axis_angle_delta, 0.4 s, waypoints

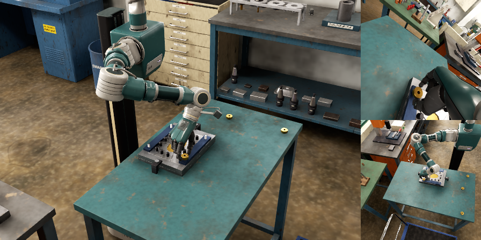R 455 -349 62, 0 0 -100, -20 -98 0, 19, tips 15 23 124, 15 71 126, 6 44 74, -10 40 66, -21 39 59. Base. Camera 1051 -1426 993, -42 74 -53, 88 48 -3

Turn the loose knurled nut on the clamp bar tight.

position: 0.1 -0.1 0.0; rotation: 0.01 0.00 1.00 56.0; thumb: 0.0 0.0 0.0; index: 0.0 0.0 0.0; middle: 0.0 0.0 0.0; ring: 0.0 0.0 0.0; little: 0.0 0.0 0.0
base: 0.0 0.0 0.0
